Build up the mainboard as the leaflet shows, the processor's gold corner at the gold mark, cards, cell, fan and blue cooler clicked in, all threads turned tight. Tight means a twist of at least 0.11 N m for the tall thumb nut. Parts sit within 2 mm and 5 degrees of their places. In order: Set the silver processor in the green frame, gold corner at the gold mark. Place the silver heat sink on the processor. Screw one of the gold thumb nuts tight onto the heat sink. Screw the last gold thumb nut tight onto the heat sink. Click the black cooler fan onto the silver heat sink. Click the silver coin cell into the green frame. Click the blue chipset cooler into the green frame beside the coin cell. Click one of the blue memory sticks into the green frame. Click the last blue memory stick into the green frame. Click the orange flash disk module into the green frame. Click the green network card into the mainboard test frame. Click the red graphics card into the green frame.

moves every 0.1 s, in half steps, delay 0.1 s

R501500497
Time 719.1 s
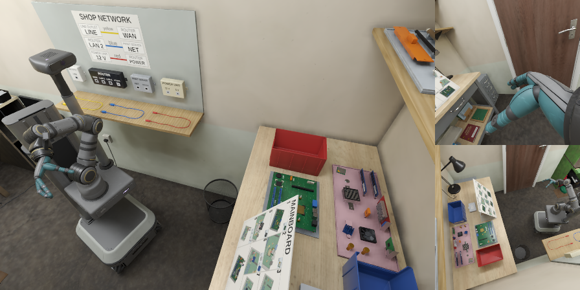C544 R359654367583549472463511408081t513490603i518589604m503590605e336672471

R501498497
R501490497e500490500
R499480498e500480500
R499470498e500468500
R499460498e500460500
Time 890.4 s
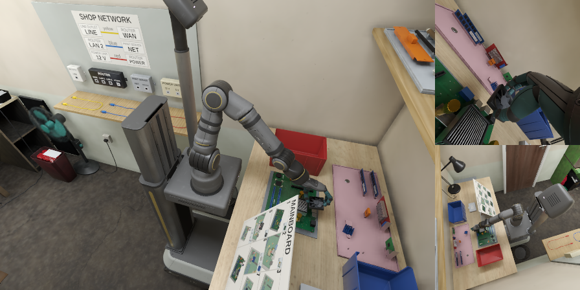C544 R585682362515595473592476468044t513511605i520568605m506568605e498597409

R457512519511502530500e498516560
R476516512510502533500e522518550
R491520504508502525500e530516532
R496518501
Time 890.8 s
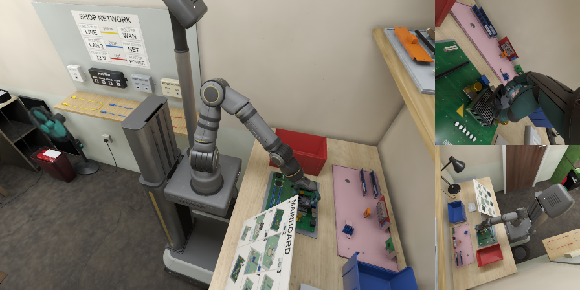C544 R577685366497598479594496466044t513511605i520568605m506568605e497599418

R498512499
R500508500500500502500
R501506498
R501504498
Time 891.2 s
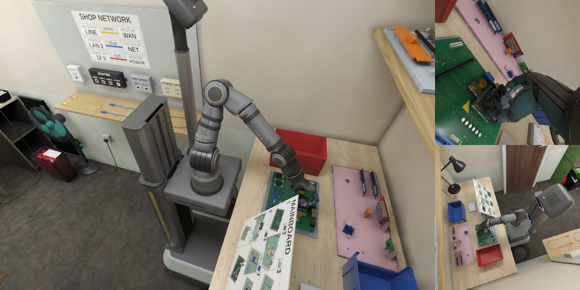C544 R577687366493598480594500466044t513511605i520568605m506568605e500600419

R501504498
R500502498
hold
hold
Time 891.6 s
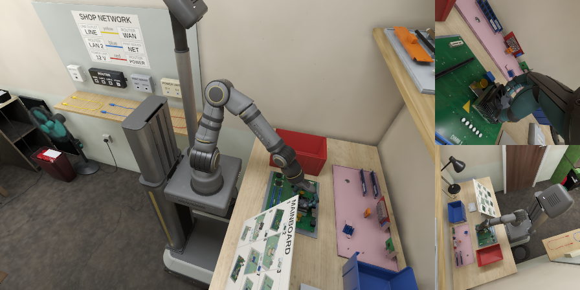C544 R577688366493598480594500466044t513511605i520568605m506568605e500600419

R498506499
R498512500500502500500
R498514500
R500510500
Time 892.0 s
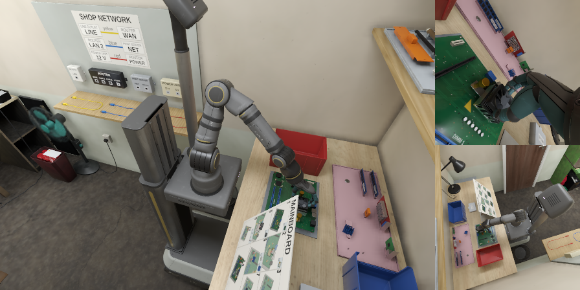C544 R577690366493598480594500465044t513511605i520568605m506568605e500600419

R500510498
R500510498
R500510498
R500510498
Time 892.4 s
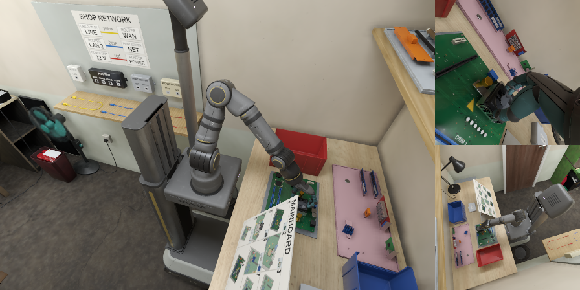C544 R576691366493598480594500465044t513511604i520568605m506568605e501600418

hold
hold
hold
R500504500500500500500t505540486i498479496m499480494
R500500500t504535489i498482497m499482495
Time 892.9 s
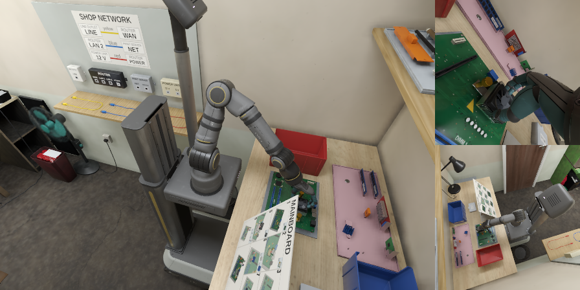C544 R577691366493598480594499465044t512511604i520568605m506568605e502600418

R500498498t501512499i500494500m500494499
Rt500499500i500501500m500501500
Rt500498500i500501500m500501500
Rt500498500i500502500m500502500
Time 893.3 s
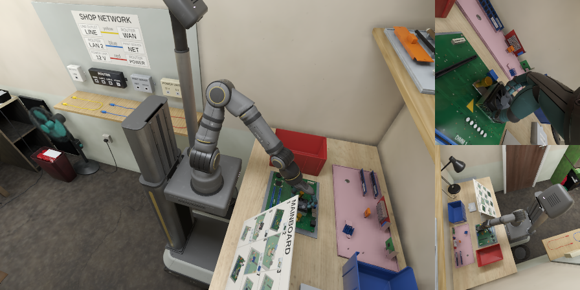C544 R576691366493598480594499465047t513509605i520569605m505569605e501600418

R502500500t500498500i500502500m500502500
Rt500494500i500505500m500505500
Rt500495500i500504500
Rt500498500i500502500m500502500
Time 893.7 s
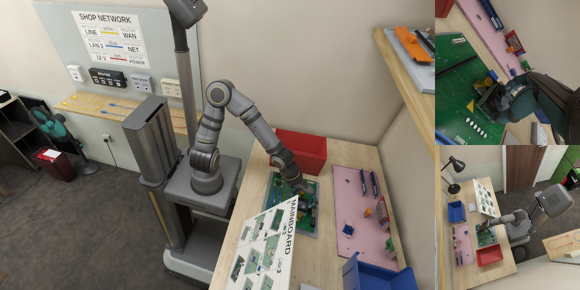C544 R577691366493598480594499465055t513505605i520573605m505573605e501600418

R500500498
R500498498502500500500
R499494496511500495500t500501500
R499488494523500492500
R498484490529500491500
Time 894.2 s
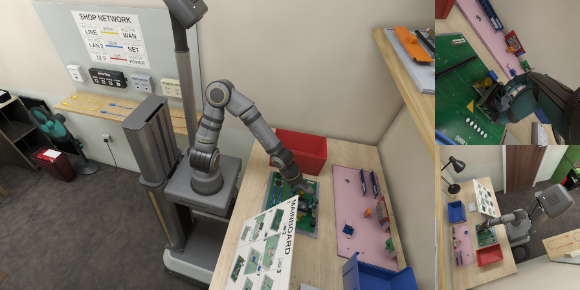C544 R577691367494598482594499465057t513504605i520574605m506574605e500599416

R498484490529500491500
R499490494519500493500
hold
hold
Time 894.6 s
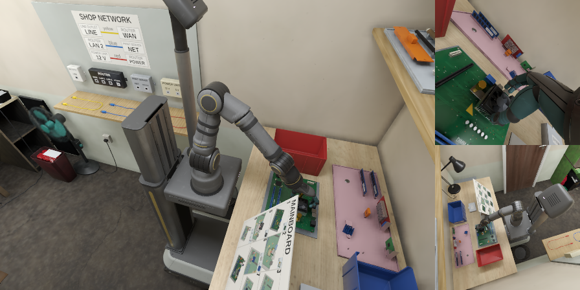C544 R576688366500600499593500465057t513505605i520574605m506574605e495596403

Rt500502500i500497500m500497500
Rt500508500i500492500m500492500
Rt500504500i500498500m500498500
Rt501519497i499491499m500491498
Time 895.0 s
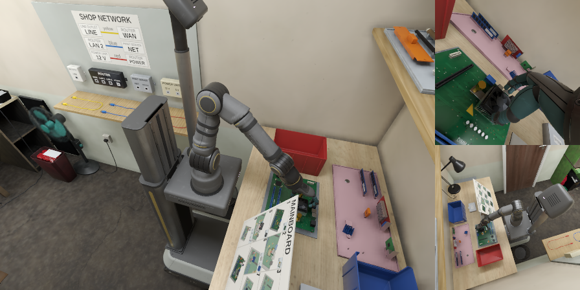C544 R576688366500600500593500464054t513506605i520572605m505572605e495595403

Rt500502500i500496500m500496500
Rt500502500i500495500m500495500
Rt501512498i500493499m500493499
Rt500500501i500499500m500499500
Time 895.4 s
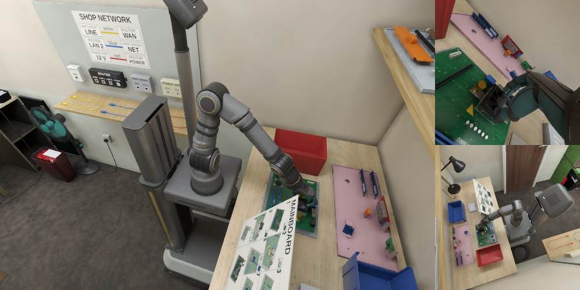C544 R576688366500600500593500464037t513515604i520564605m505564605e495596403

Rt500497500
R501504498
R501508498
R500510498t500499500
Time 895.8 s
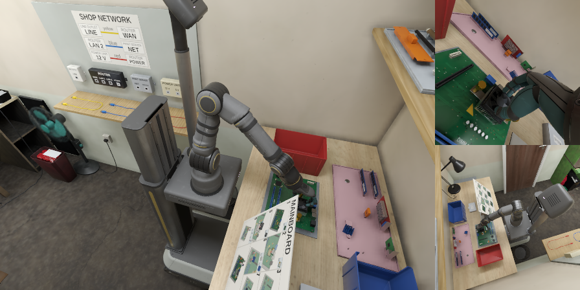C544 R576688366500600500594500465034t513516604i520563605m505563605e495596403

R500512500
R498516500
R498520500
R498524500t500501501i501502501m500501501
